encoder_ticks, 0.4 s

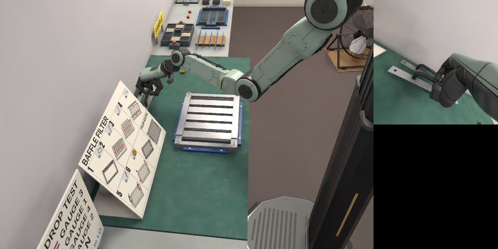R joints 24 26 70 24 -52 -32, 755 -207 55, 21 0 -98, 98 1 21, 0, tips 22 41 128, 25 66 131, 8 52 80, -13 50 71. Torso joints 711. Base. Camera 197 909 976, 24 -70 -67, -96 -27 -6
2324,2341,2845,2319,1459,1683,0,22,41,128,25,66,131,8,52,80,-13,50,71,711,0,0,2048

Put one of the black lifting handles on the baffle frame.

2317,2217,3088,2075,1395,2015,0,23,49,125,26,58,127,8,52,77,-13,50,68,712,0,0,2048
